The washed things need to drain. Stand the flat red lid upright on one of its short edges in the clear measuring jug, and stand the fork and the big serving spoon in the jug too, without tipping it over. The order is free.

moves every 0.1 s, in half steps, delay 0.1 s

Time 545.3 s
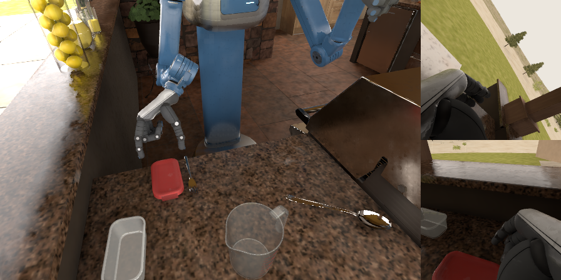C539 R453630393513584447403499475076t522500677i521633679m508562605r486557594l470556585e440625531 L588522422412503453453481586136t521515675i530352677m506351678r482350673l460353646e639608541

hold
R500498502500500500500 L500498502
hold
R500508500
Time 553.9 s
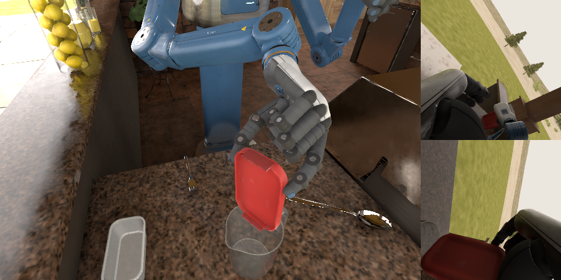C539 R518576315439553441569498427061t523512677i520624678m509564589r486561580l469559572e452562443 L588522422412503453453481586136t521515675i530352677m506351678r482350673l460353646e639608541

hold
hold
Rt499526498i503473498
hold
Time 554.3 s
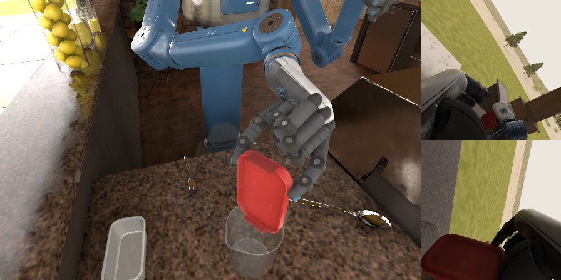C539 R519576314440552439570499429061t523512677i520624678m509564589r486561580l469559572e452561443 L588522423412503453454481587136t521515675i530352677m506351678r482350673l460353646e639608541

hold
R499510504500498500500
R497526505
R494544507
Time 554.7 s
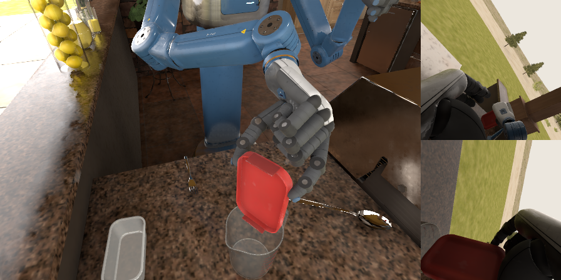C539 R519578314440552439571499430061t522511677i522624678m509564589r486561580l469559572e452562443 L588522423412503453454481587136t521515675i530352677m506351678r482350673l460353646e639608541

R495558505
R496572501e510522510
R498580500e512522509
R496586499
